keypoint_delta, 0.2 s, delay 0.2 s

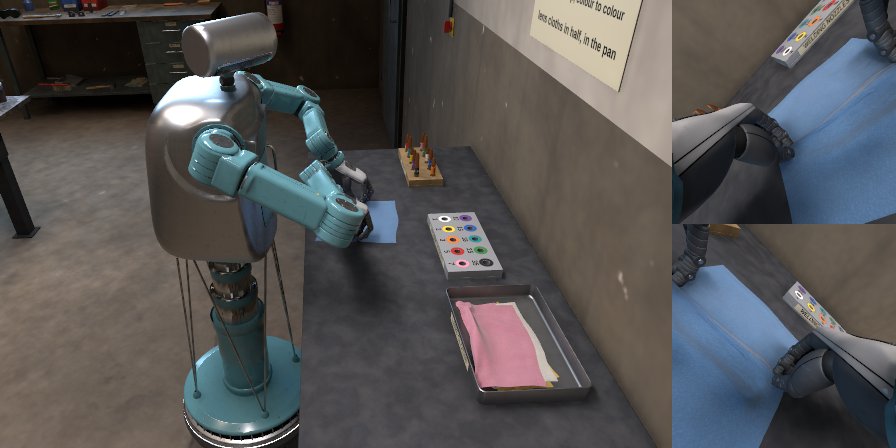R 34 831 1292, 0 100 0, 100 0 -3, 2, tips 15 42 123, 21 54 125, 4 63 124. L 39 832 1487, 0 100 0, -100 0 2, 6, tips 16 -47 123, 21 -61 125, 4 -76 125. Base. Camera 846, -1 52 85, 100 3 0

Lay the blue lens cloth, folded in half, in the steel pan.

R500497500504499499495499499t501507497i499494497m500500500 L500497500505499500493500500t500495498i500504499m500501500 B500500500
